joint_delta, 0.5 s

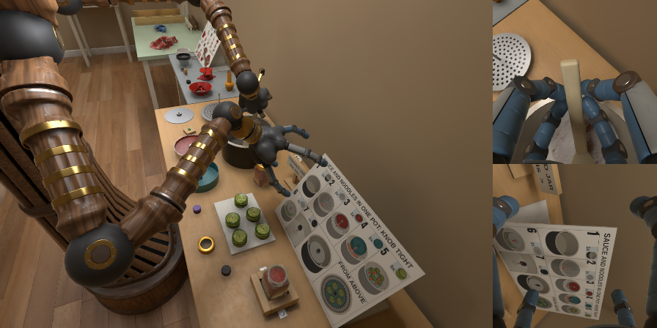R joints 86 56 -102 130 14 -76 99, 680 -401 256, 74 -19 -64, 32 -74 59, 187, tips 0 -104 179, 103 0 179, 0 103 179, -103 0 179. L joints 3 93 -123 89 67 -92 -87, 729 41 203, 41 56 -72, 90 -11 42, 21, tips 0 21 176, 19 -8 174, 4 -20 174, -18 7 174. Torso joints 450. Base. Camera 309 -892 804, 27 67 -69, 94 -35 3

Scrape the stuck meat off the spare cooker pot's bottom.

R499501502501502498500501t500500501i500500500m500500500r500500500 L476537451584387540460484t502482488i483523489m481522485r518477488 T498 B500500500
